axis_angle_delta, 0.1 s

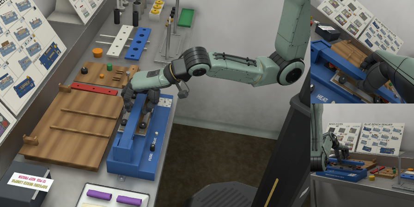R 295 396 113, 16 15 -97, 75 63 22, 28, tips 19 31 148, 31 78 150, 8 78 149, -14 52 68. Base. Camera -379 912 855, 57 -50 -65, -63 -77 4

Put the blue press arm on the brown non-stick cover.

position: 0.0 0.0 -0.1; rotation: -0.79 0.61 0.06 0.3; gripper: 3.0; thumb: 0.0 -0.1 0.0; index: 0.0 0.1 0.0; middle: 0.0 0.1 0.0; ring: 0.0 0.0 0.0
base: 0.0 0.0 0.0
